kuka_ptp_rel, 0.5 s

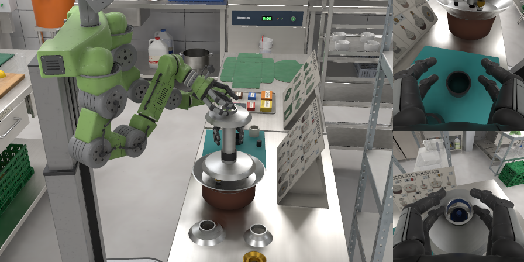R joints -50 -27 89 75 79 124 -92, 494 -28 395, 82 -32 -48, -36 -93 0, 42, tips 18 -29 147, 18 29 147, -18 34 147, -18 -33 147. L joints 35 20 30 34 113 -146 36, 517 274 78, 7 -86 -50, -100 -8 0, 80, tips 19 48 147, 18 -48 147, -18 -48 146, -18 48 147. Torso joints 728. Base. Camera 365 -1576 1149, 0 87 -48, 100 -2 -3

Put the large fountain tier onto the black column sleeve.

R: PTP_REL {A1 0.05, A2 -0.83, A3 -1.56, A4 1.03, A5 0.93, A6 -1.20, A7 1.84}
R: GRIP(42.3)
R: SET_middle({middle_x 0.0, middle_y -2.0, middle_z -1.0})
R: SET_ring({ring_x 0.0, ring_y 1.0, ring_z 0.0})
L: PTP_REL {A1 0.01, A2 0.07, A3 -0.06, A4 -0.04, A5 -0.02, A6 0.01, A7 -0.04}
